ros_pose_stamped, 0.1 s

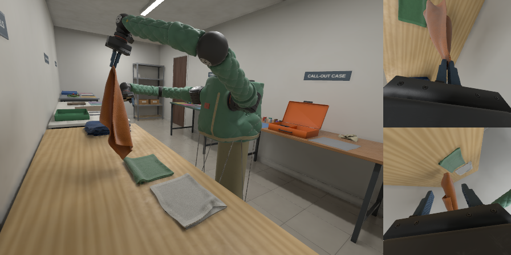R 620 -387 1087, 20 80 -57, -91 37 20, 68. L 785 -84 1333, 30 -7 -95, 95 1 30, 5. Base. Camera 1047 904 1264, -60 -76 -24, -79 61 6
right_pose: {position: {x: 0.6202, y: -0.3866, z: 1.0873}, orientation: {x: -0.455, y: 0.759, z: 0.329, w: 0.330}}
right_gripper: {position: 0.0684}
left_pose: {position: {x: 0.7849, y: -0.0844, z: 1.3328}, orientation: {x: 0.698, y: 0.699, z: 0.082, w: 0.132}}
left_gripper: {position: 0.0051}
base: {forward: 0.0000, left: 0.0000, turn_left: 0.000}

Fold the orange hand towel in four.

right_pose: {position: {x: 0.6201, y: -0.3835, z: 1.0884}, orientation: {x: -0.456, y: 0.759, z: 0.329, w: 0.330}}
left_pose: {position: {x: 0.7852, y: -0.0801, z: 1.3333}, orientation: {x: 0.698, y: 0.699, z: 0.081, w: 0.133}}
left_gripper: {position: 0.0000}
base: {forward: -0.0062, left: -0.0243, turn_left: -0.057}
